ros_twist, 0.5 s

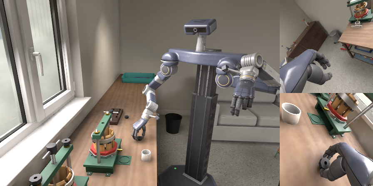R 395 -205 19, 0 0 -100, 98 -21 0, 35, tips 15 21 125, 24 71 125, 6 70 126, -10 40 66, -21 39 59. L 397 380 404, 0 0 -100, -98 -17 0, 16, tips 15 -31 125, 24 -63 125, 6 -63 125, -10 -41 66, -21 -39 60. Base. Camera 1238 610 735, -68 -66 -31, -70 72 1

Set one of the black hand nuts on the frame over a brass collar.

right_twist: {linear: {x: 0.000, y: 0.000, z: 0.000}, angular: {x: 0.00, y: 0.00, z: 0.00}}
right_gripper: {position: 0.016}
right_thumb: {thumb_x: 0.002, thumb_y: 0.027, thumb_z: -0.006}
right_index: {index_x: -0.002, index_y: -0.011, index_z: -0.003}
right_middle: {middle_x: 0.000, middle_y: -0.013, middle_z: -0.005}
right_ring: {ring_x: 0.000, ring_y: 0.000, ring_z: -0.004}
right_little: {little_x: 0.000, little_y: 0.000, little_z: -0.002}
left_twist: {linear: {x: 0.000, y: 0.000, z: 0.000}, angular: {x: 0.00, y: 0.00, z: 0.00}}
left_gripper: {position: 0.017}
left_thumb: {thumb_x: 0.000, thumb_y: 0.000, thumb_z: 0.000}
left_index: {index_x: 0.000, index_y: 0.000, index_z: 0.000}
left_middle: {middle_x: 0.000, middle_y: 0.000, middle_z: 0.000}
left_ring: {ring_x: 0.000, ring_y: 0.000, ring_z: 0.000}
left_little: {little_x: 0.000, little_y: 0.000, little_z: 0.000}
cmd_vel: {linear: {x: 0.000, y: 0.000}, angular: {z: 0.000}}
